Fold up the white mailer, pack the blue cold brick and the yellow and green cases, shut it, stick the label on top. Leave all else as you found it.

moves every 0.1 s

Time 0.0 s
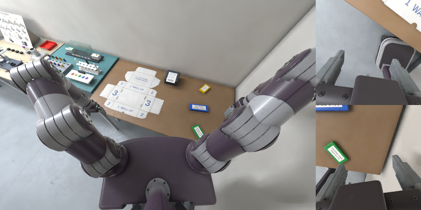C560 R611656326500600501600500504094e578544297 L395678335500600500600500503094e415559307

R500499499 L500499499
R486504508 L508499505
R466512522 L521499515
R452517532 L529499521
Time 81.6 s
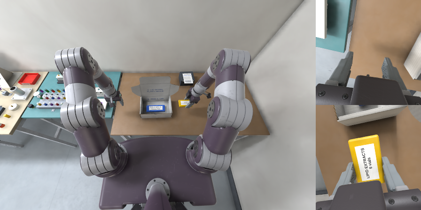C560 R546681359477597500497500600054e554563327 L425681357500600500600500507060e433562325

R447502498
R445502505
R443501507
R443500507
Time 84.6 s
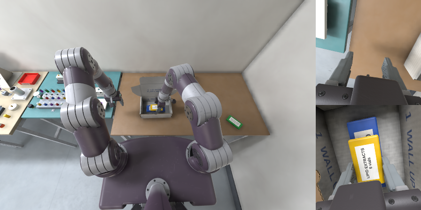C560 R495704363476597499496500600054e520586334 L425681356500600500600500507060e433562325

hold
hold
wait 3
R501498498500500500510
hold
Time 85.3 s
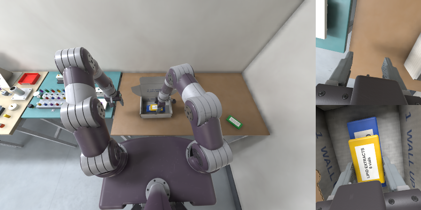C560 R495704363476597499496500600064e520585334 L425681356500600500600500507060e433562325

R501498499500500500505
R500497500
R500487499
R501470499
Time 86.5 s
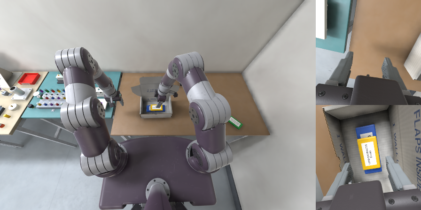C560 R495683363476597499496500600069e522568328 L425681356500600500600500507060e433562325

hold
R501500498
hold
hold
hold
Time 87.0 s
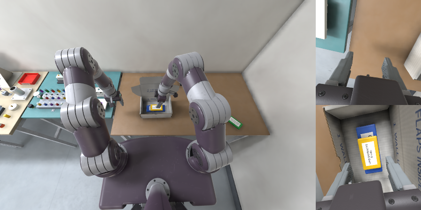C560 R496684363476597499496500600069e522568328 L425681356500600500600500507060e433562325

R527501493500504499503
R553503487500508498506
R565503485500511497500e536491502 Le500501500
R566504484499511497504
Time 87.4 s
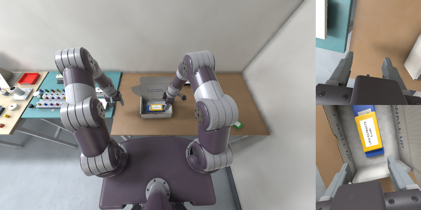C560 R513685359478598501506500600075e532566328 L426682356500600500600500507060e433562325

R565504485499511497500
R564504485500510496503
R565504484500510496500
R565505484499511496503
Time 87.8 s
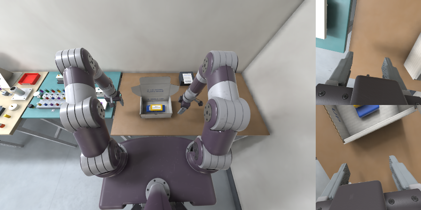C560 R541687353482598504521500598082e549565326 L425682356500600500600500507060e433562325

R565505484499511496500
R565505484499511496500
R565505484499511496500
R564505485499510496500
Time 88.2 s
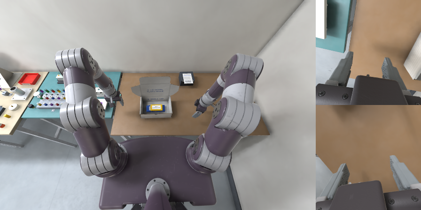C560 R568689347487599505537500593085e567566322 L425682357500600500600500507060e433562325

R564505485498510496500
R565505485498511496500
R565505485498511496500
R565504485498511496500
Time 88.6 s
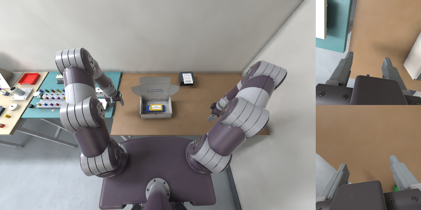C560 R596692341491600504551501586085e584570317 L425682357500600500600500507060e432562325

R565504485498511496500
R565504485498511496500
R565505485498510496500
R565504485498510496500
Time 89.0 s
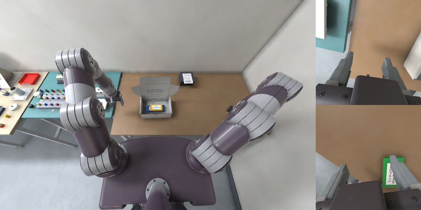C560 R619693336495600503562501578085e598577311 L425682357500600500600500507060e432562325

R566504485498511496500
R561504486498510497500
R539502490499506497500
R515500496500503498500
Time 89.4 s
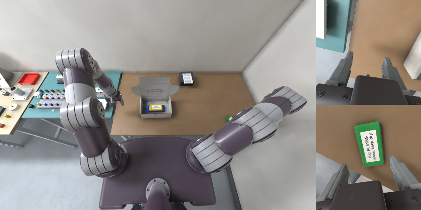C560 R646696330498600500573501568085e607586305 L425681357500600500600500507060e432562325

hold
hold
hold
hold
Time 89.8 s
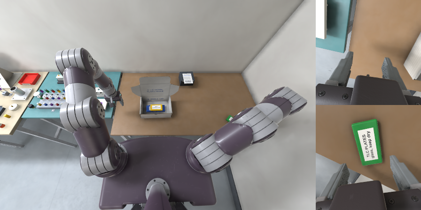C560 R647696330499600500574500568085e607587305 L425682357500600500600500507060e432562325

R499498500
hold
R499498500
R499499500
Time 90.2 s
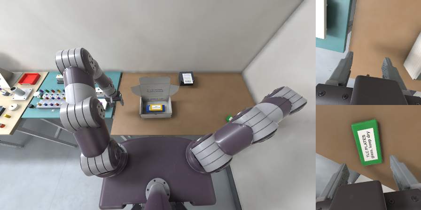C560 R647695331500600500573500568085e607586305 L425682357500600500600500507060e432562325

hold
hold
R496509505
R492520510
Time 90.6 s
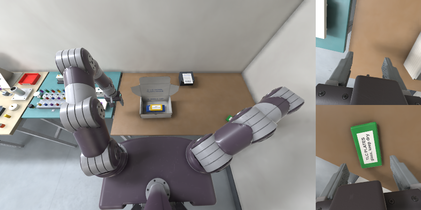C560 R646698332499600500574500568085e607588306 L425682357500600500600500507060e432562325

R491524511
R494521509500499499500
R496519504
R498516501500500500497
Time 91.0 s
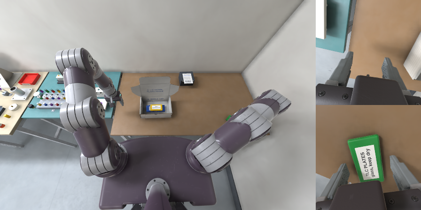C560 R643708335500600500573500568085e607596309 L425682357500600500600500507060e432562325

R499510499
R499504499
hold
hold
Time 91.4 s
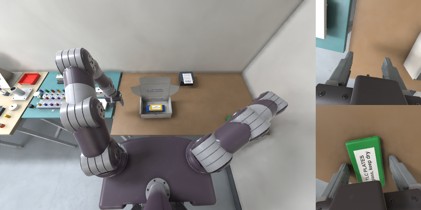C560 R644710336500600500573500568082e607599310 L425682357500600500600500507060e432562325

R499499499500500500460
R499499499500500500460
R499499499501500500460
R499499499501500500490
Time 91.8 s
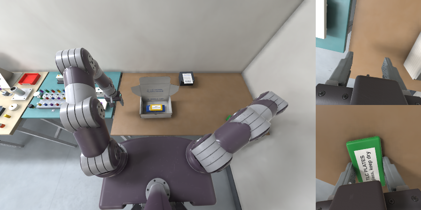C560 R644710336499600500573500568056e607599310 L425682357500600500600500507060e432562325

R499499499500500500490
R499499499500500500490
hold
hold
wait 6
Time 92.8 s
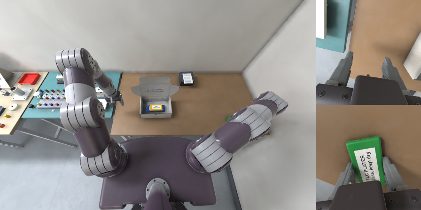C560 R643710335499600500573500568056e607599310 L425682357500600500600500507060e432562325

R488480501500498500500
R476464503500496500500
R460465506500493500500
R446478509500491500500
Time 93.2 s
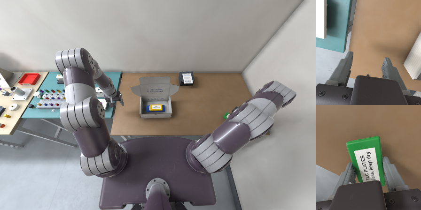C560 R634700337500600500569500572056e602586311 L425682357500600500600500507060e432562325

R439484510500490500500
R437486511500490501500
R437487510500490501500
R436487510500490501500
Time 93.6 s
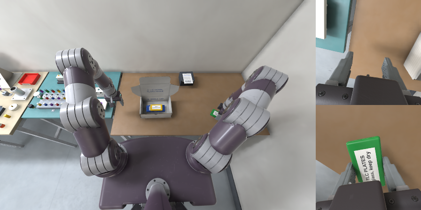C560 R605694342501600500556499583056e588574318 L425682357500600500600500507060e432562325

R437486510500489501500
R437486511500489501500
R437487510500490501500
R438487510500490501500
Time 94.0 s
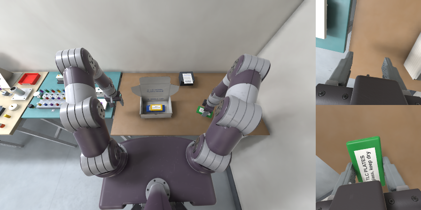C560 R578689347501600500543500590056e570567323 L425682357500600500600500507060e433562325

R438487510500490501500
R438487511500490501500
R437487511500490501500
R438488511500490501500
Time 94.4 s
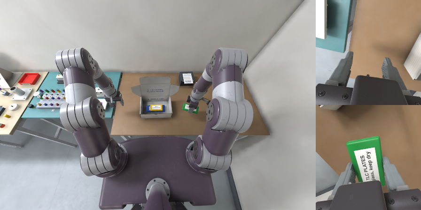C560 R555684351501600500531500595056e551562325 L425682356500600500600500507060e433562325

R438490511500490501500
R437493511500490502500
R436497511500490502500
R437500511500489501500
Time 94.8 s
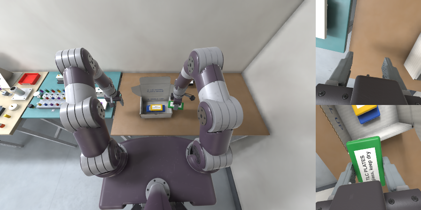C560 R525682357501600500515500599056e534562325 L425682357500600500600500507060e433562325

R437502512501489501500
R436502512501490501500
R437502512500490501500
R441502511500490501500
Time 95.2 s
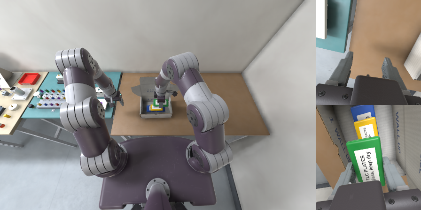C560 R499683362501600499500501600056e517567326 L426682356500600500600500507060e433562325

R463501506
R486500502501498501500
hold
hold
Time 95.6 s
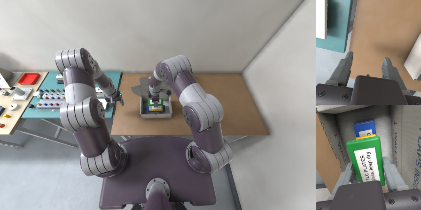C560 R492683363500600500496500600056e512570325 L426682356500600500600500507060e433562325

hold
hold
hold
R502499499
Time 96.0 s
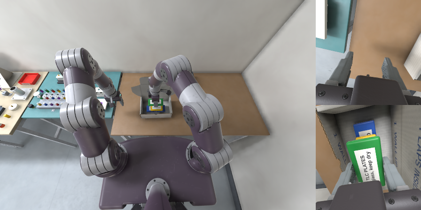C560 R492683363500600500496500600056e512570325 L426682356500600500600500507060e433562325

hold
hold
hold
R501514500
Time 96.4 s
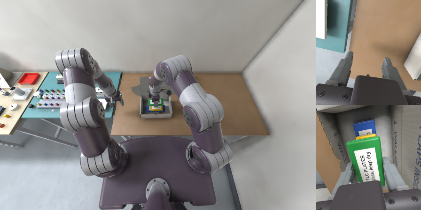C560 R492684363500600500496500600056e512570326 L425682356500600500600500507060e433562325

R501529500
R501534500
R501530499
R501522499
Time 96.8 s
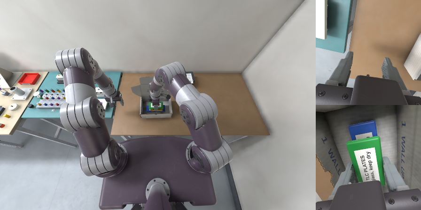C560 R492696363500600500496500600056e510580329 L426682356500600500600500507060e433562324

R501515498
R501507498
hold
R501499500
hold
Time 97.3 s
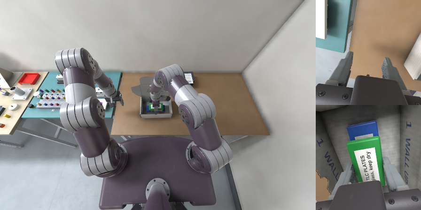C560 R493701363500600500496500600056e510584330 L426682356500600500600500507060e433562325

R501499500500500500511
hold
hold
hold
R500498499500500500504
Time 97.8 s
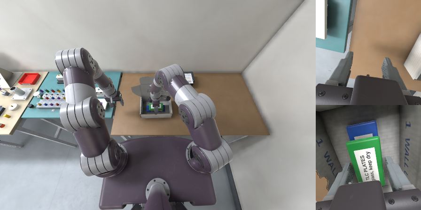C560 R493701363500600500496500600067e510584330 L426682356500600500600500507060e433562325

R500490499
R501478499
R501463499
R501454499
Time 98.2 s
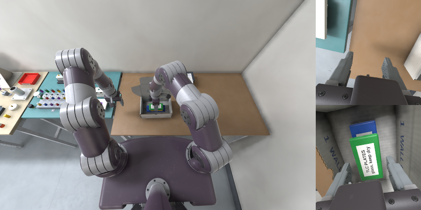C560 R492692363500600500496500600071e511577328 L426682356500600500600500507060e433562325

R501467498
hold
hold
R501500500
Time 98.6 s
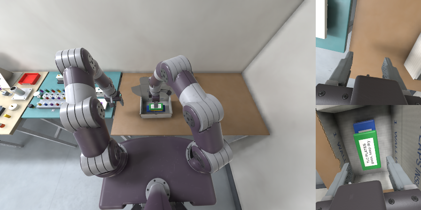C560 R492684363500600500496500600071e512571326 L425682357500600500600500507060e433562325

R504496499500500500466 L501498500500503500497
R519481494 L505494505500516500500
R535464489500500500474 L510490511500530500496
R543456488 L513487513500537500500
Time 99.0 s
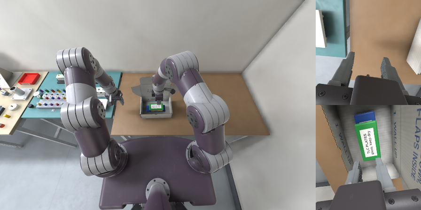C560 R500676361500600500496500600030e518563323 L428680359500600500599500484055e435562325

R542455489501500500500 L513487514500538500500
R528454496504500500500 L512488514500538500500
R512453505509500500500 L512488515500538500495
R495453514514500500500 L511489514500538500500
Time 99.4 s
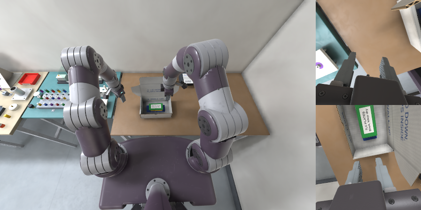C560 R511659360499600505496495600030e527547312 L431675365500600500579500439050e438561325

R483453521518500500500 L511489513500538500500
R478454525520500500500 L510489513500538499500
R477457529519500500500 L511490514500538499496
R476467536514500500500 L515491519501532500500
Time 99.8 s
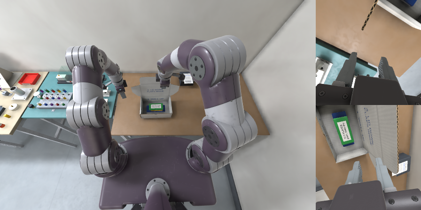C560 R503638371499594534496465594030e527540302 L437671372500600499527499404046e441561327

R476479542508500500500 L521491524501525500500
R476488546505500501500 L528495520500514500500
R478494544504500501500 L532498513
R487508526 L527499505
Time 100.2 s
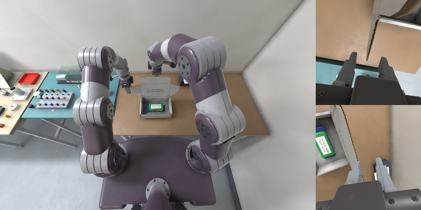C560 R493631389498591542497458591030e521546309 L448669380500600500503500400046e448564329

R496520507502500500500 L519498500501500500497
R500517498 L509498498
L503499498
hold
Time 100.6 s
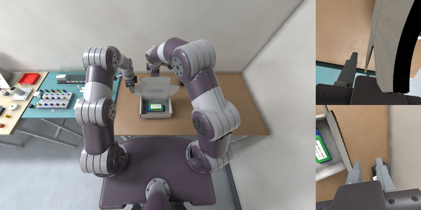C560 R491637391499590544497456590030e519549313 L453668380499600500503500400043e451564329

hold
hold
hold
hold
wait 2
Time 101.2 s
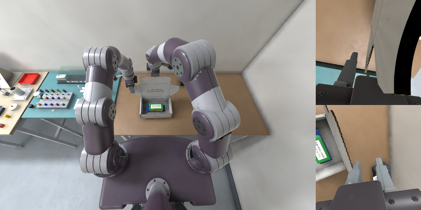C560 R491637391499590544497456590030e519549313 L453669380500600500503500400043e451564329

R500499498
hold
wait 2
R501499498 L501499499500500500476
L501499499500500500460
